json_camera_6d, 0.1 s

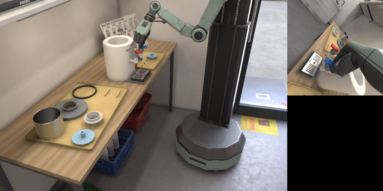R -17 -345 1706, -23 75 62, -46 48 -75, 4, tips 19 39 150, 21 72 152, 8 53 90, -13 48 80. Base. Camera 1683, -4 -83 -55
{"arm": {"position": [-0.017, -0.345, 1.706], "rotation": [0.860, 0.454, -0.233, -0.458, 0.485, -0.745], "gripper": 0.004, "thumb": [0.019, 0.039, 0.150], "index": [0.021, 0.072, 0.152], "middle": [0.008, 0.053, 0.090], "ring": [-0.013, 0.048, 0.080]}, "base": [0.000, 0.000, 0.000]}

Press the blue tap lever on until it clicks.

{"arm": {"position": [-0.018, -0.350, 1.703], "rotation": [0.862, 0.449, -0.236, -0.458, 0.488, -0.743], "gripper": 0.000, "thumb": [0.022, 0.048, 0.148], "index": [0.022, 0.065, 0.150], "middle": [0.008, 0.053, 0.090], "ring": [-0.013, 0.048, 0.080]}, "base": [0.000, 0.000, 0.000]}
